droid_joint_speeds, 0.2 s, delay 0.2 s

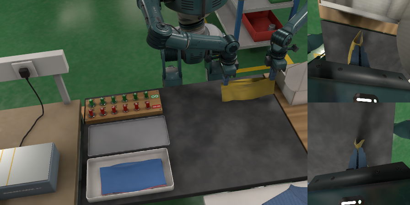R joints 86 1 -109 97 -96 71 8, 342 68 119, -1 1 -100, -100 2 1, 2. L joints 94 66 -119 122 -104 68 -32, 352 279 120, 0 0 -100, 100 -3 0, 3. Torso joints 494. Base. Camera 1360 -316 1097, -70 4 -72, 13 99 -7

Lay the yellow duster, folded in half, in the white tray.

[0.12, 0.27, 0.04, 0.28, 0.04, 0.05, -0.01, 1.00, 0.05, -0.19, 0.12, 0.07, 0.11, 0.12, 0.23, 1.00, 0.000, 0.000, 0.000, 0.00]
